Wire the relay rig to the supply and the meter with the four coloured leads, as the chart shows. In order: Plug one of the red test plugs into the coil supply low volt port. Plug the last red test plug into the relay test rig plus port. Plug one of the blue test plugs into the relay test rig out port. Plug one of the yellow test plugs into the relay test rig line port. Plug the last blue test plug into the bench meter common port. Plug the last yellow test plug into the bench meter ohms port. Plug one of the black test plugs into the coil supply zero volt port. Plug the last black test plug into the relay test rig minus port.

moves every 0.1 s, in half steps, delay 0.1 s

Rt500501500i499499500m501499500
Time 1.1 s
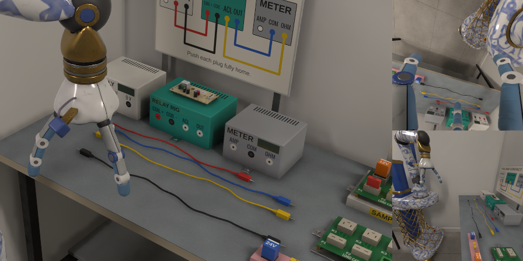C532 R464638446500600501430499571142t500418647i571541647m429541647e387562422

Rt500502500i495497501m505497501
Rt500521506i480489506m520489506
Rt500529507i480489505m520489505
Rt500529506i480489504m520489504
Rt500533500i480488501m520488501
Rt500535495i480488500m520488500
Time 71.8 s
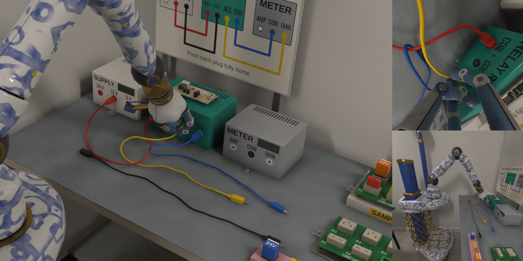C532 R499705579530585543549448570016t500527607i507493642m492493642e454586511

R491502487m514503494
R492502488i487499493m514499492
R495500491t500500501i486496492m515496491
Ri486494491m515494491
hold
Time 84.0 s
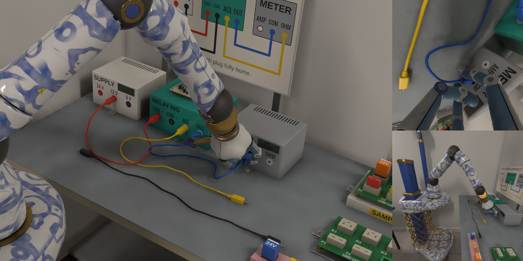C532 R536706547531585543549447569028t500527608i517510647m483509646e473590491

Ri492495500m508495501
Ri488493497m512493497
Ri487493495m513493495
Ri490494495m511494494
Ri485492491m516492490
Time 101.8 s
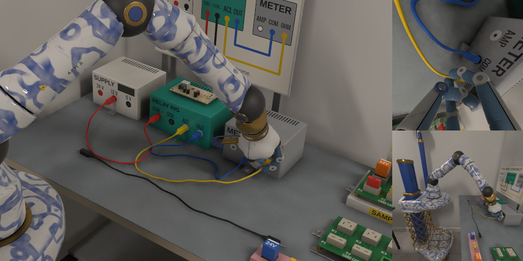C532 R550705546529586542549448570023t500527605i509487640m492487640e474597501

R489502488e498490489
R488502487t500500502e498490489
R488502487t500499500i486502493m515502493e499490487
R489502488i486497492m516497491e499492490
Rt500500499e499496493
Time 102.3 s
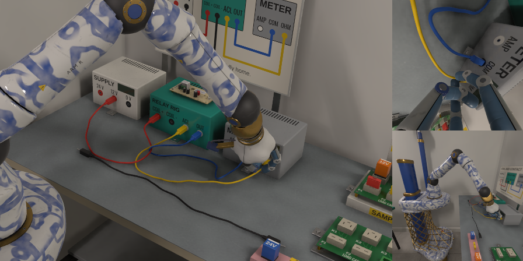C532 R548706543530585543549448570013t500526606i508501644m492500645e474594498

Ri485494491
R497498494500500500500
hold
hold
R497500497t500500503i502502499m497502500
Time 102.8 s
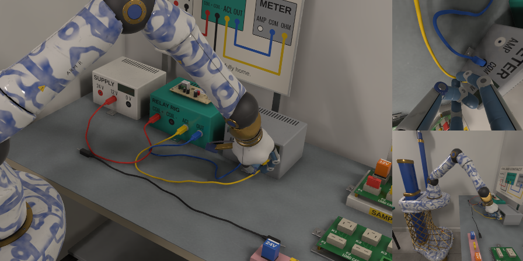C532 R547706542530585543549447570012t500527605i508501645m493500644e474594497

Ri508505500m492505500
hold
Rt500500498i508505499m492505499
Rt500500497i509506501m490508502
Ri506505502m494507502
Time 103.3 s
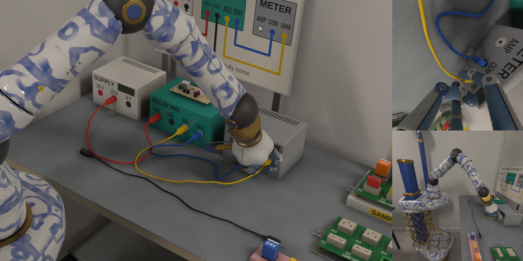C532 R547706541530585543549448570024t500527606i516506644m484505644e474594497

hold
Rm500502501
Rt500500501i500501501
Rt500500502
Rt500500502
Rt500500502
R499496499
R492480494
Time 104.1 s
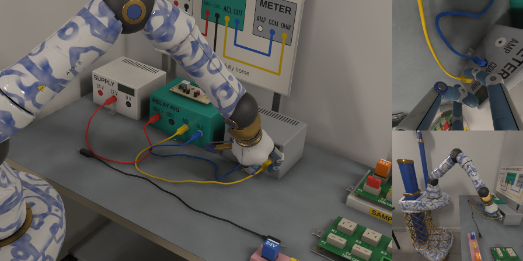C532 R547706542530585543549448570033t500527607i520511647m480511646e474594497

R479464489500498500500
R448456490499486501500
R418458498494474503500
R400470511491462505500
R394486519488452508500e458470510
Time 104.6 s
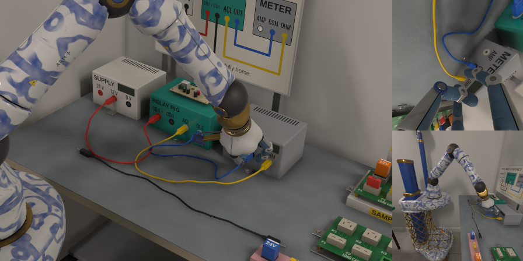C532 R534696540524586545539450577033t500527608i520511647m480511646e464583494

R394496522487448506500e461478516
R394500525487448504500
R392500526487448504500
R394498528486448502500
R394498528487448501500
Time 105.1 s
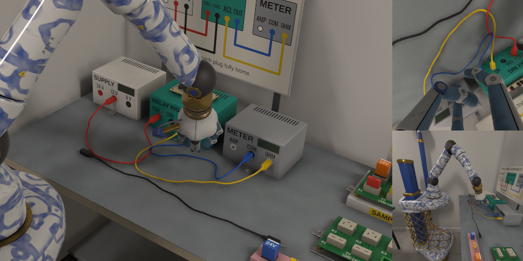C532 R504695547501592540501460592033t500527608i520511647m480511646e453577497

R392498529486448499500
R392500529486448499500
R392500529487448498500
R392498529489450497500
R393500531489450494500
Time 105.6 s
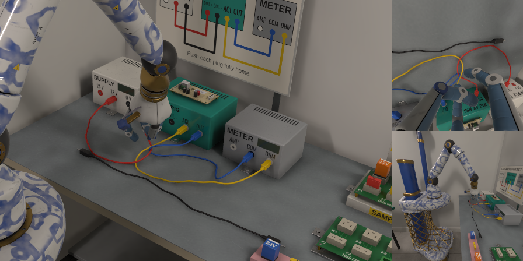C532 R474695554487596525456472585033t500527608i520511647m480511646e442573501

R393510531489450494500
R398522530492452494500e460506536
R418542522493460495500
R441558518496470496500
R467554511497484497500
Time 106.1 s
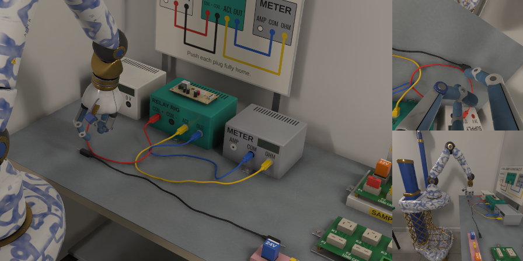C532 R449702560485598511423482561033t500527608i520511647m480511646e434576511

R484540503
R494522500
hold
hold
hold
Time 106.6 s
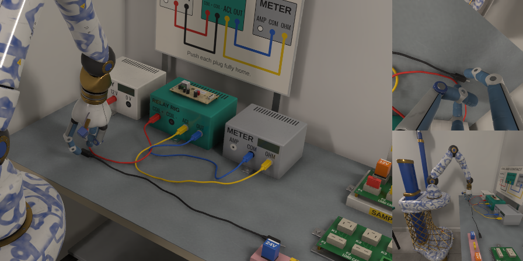C532 R445709561486599510420483558033t500527608i520511647m480511646e435579515

R505508506
R511516512501500501500
R509520510
R504518504
R499512501
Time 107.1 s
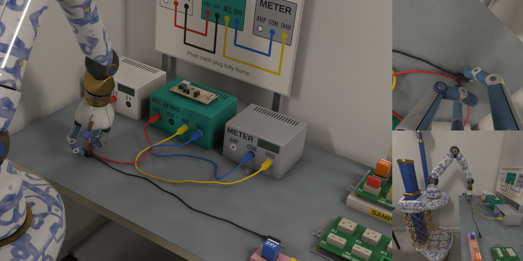C532 R447713563485598510420482558033t500527608i520511647m480511646e438582518

hold
hold
hold
Ri491496500m508495501
Ri484491492m516491492
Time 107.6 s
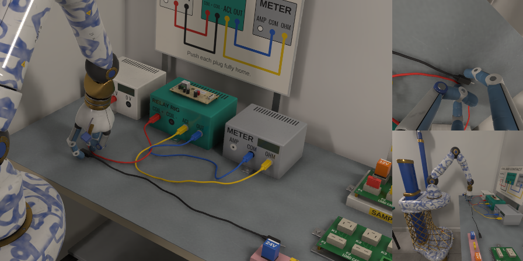C532 R447714563485598510420482558031t500527608i519510647m481511647e438583518

Ri483491491m517490491
Ri484491490m517490490
Ri483494489m517493489
Ri482497489m518496489
Ri482499490m518498490
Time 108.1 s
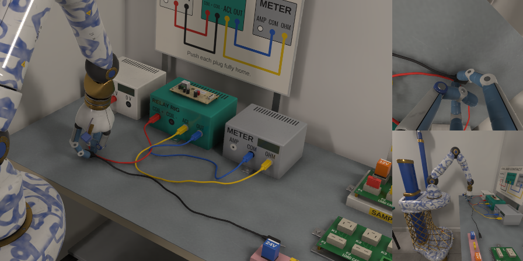C532 R447714563485598510420482558018t500527608i511500642m488501642e438583518

Ri482500491
hold
Rt500500498
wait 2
R500488500
R500474500500502500500
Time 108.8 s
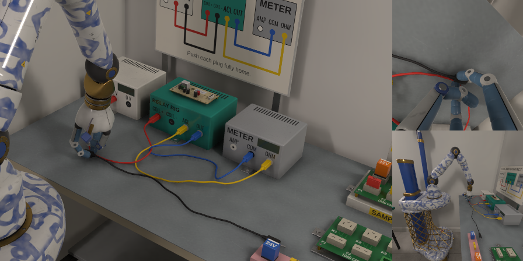C532 R447714563485598510420482558018t500527606i511501642m488502642e438582518

R501458501500514500500
R501446504501530501500
R503444516504546502500
R504450529504554502500
R509462540503558503500
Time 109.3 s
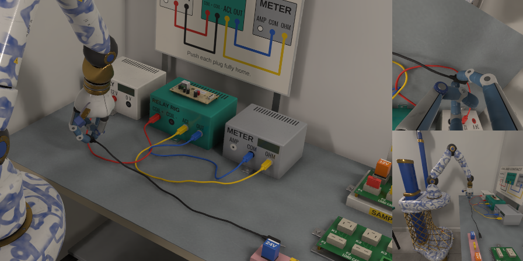C532 R447701566488598516438480576017t500527606i511501642m488502642e430575511

R510474547505560503500
R511486554507560502500
R512492556506560500500
R512498559506558500500e463518533
R511502557506558500500
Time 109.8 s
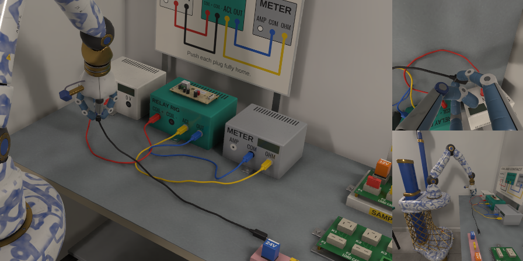C532 R451696580497597524489476596018t500527606i511501642m488502642e423578516

R512506559507560499500
R512510559506560497500
R514516557506560497500
R514522555506558497500
R515528543504548496500
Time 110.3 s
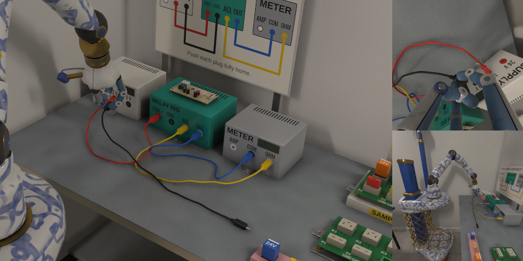C532 R454699596512596526541471587017t500527606i511501642m488502642e411588529

R514532533504534496500
R510528523503518497500
R509518513
R504510504
hold
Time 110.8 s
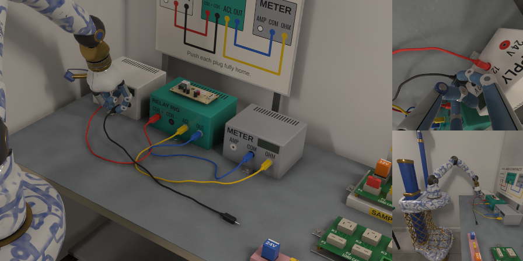C532 R458706603519595524558469575018t500527606i511501642m488502642e408597535

hold
hold
hold
R508498503501498501500
R515498508
